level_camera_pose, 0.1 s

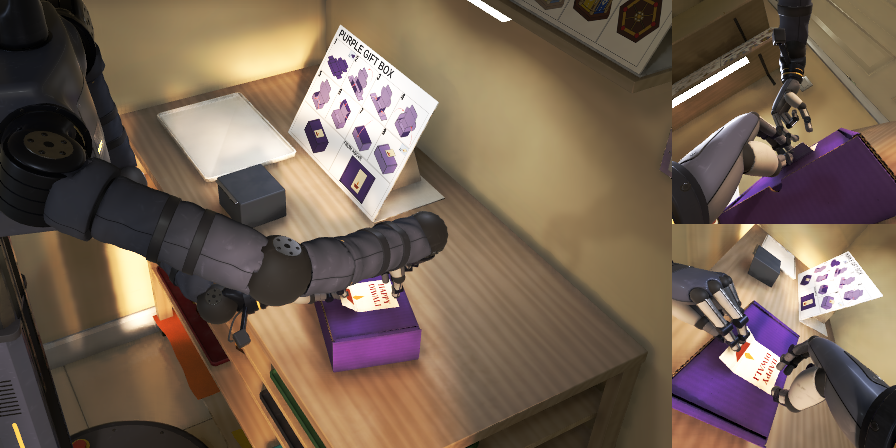R 106 1057 1165, 0 100 0, -21 0 98, 24, tips 15 27 124, 23 66 125, 7 67 125, -10 40 66, -22 39 60. L 8 1079 1165, 86 48 18, -46 88 -10, 0, tips 15 -43 124, 23 -53 125, 6 -54 125, -10 -43 56, -22 -42 51. Base. Camera 1178, 0 62 79, 100 0 0
R527764541500600500479500598024t500500500i500500500m500500500r500500500l500500500 L502770541586548518454588490000t500500500i500500500m500500500r500500500l500500500 B500500500

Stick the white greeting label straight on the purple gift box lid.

R526765542500600500479500598024l500500499 Lt500489496i498507497m499506497l501501501
